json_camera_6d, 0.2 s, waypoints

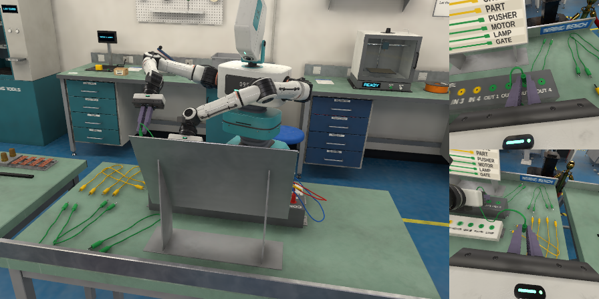R -339 -78 1485, -12 90 -42, -99 -6 16, 12. L -171 101 1307, -16 88 -45, -98 -11 14, 13. Base. Camera 725, 3 -92 -39
{"right": {"position": [-0.339, -0.078, 1.485], "rotation": [-0.117, -0.436, -0.892, -0.986, -0.059, 0.158], "gripper": 0.012}, "left": {"position": [-0.171, 0.101, 1.307], "rotation": [-0.077, -0.461, -0.884, -0.984, -0.107, 0.142], "gripper": 0.013}, "base": [0.000, 0.000, 0.000]}

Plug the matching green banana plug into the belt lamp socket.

{"right": {"position": [-0.338, -0.079, 1.485], "rotation": [-0.118, -0.441, -0.890, -0.986, -0.058, 0.159], "gripper": 0.000}, "left": {"position": [-0.171, 0.115, 1.313], "rotation": [-0.077, -0.462, -0.884, -0.984, -0.107, 0.142], "gripper": 0.000}, "base": [-0.001, 0.000, 0.000]}
